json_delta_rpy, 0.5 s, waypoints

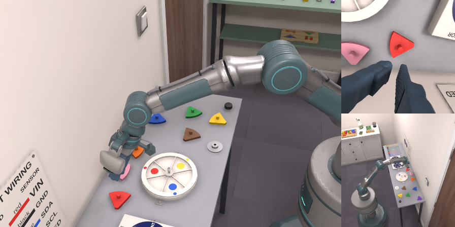R 782 203 98, 34 21 -92, 14 95 27, 12. Camera 466 822 910, 16 -74 -65, -98 -18 -4

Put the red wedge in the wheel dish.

{"arm": {"position": {"x": 8.6, "y": 18.9, "z": -30.8}, "rotation": {"roll": 2.4, "pitch": 4.5, "yaw": -19.7}, "grip": 0.19}}
